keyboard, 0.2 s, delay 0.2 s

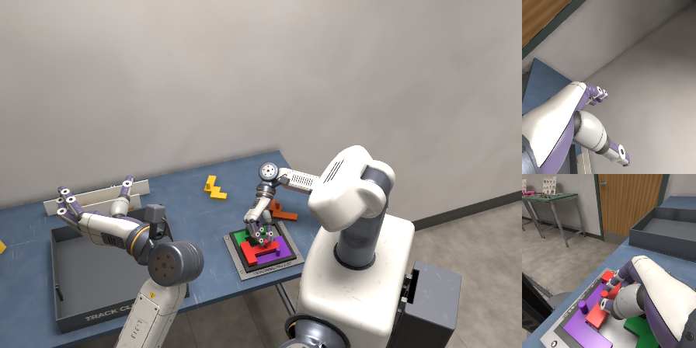R 49 1151 1017, 32 75 -57, -80 -10 -59, 3, tips 15 34 125, 16 58 126, 7 45 65, -10 42 58, -22 41 52. L -281 585 637, -33 -7 94, 94 -1 33, 96, tips 15 12 123, 21 -106 124, 4 -106 125, -13 -107 122, -28 -104 102. Camera 1220, 2 65 76, 100 -3 0

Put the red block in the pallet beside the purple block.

R> f4 s1 x3
